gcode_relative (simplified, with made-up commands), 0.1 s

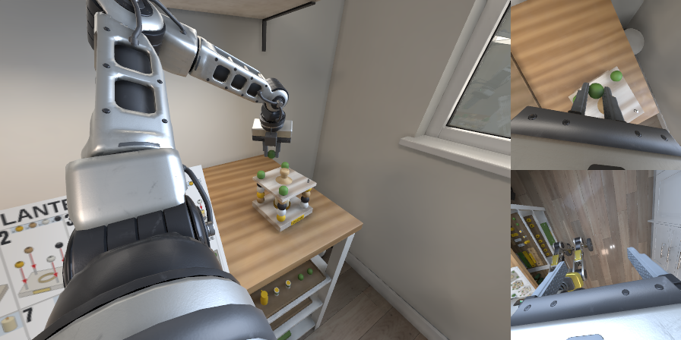R 305 -352 446, 0 0 -100, 0 -100 0, 110. L 394 548 212, 24 33 -91, 80 -60 -1, 26. Base. Head 62 30. Camera 83 80 466, 41 77 -50, 88 -47 0

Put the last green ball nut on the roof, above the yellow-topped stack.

T2 G91 G1 X13.1 Y-19.1 Z0.0 A-0.1 B0.3 C-6.5 S12.1
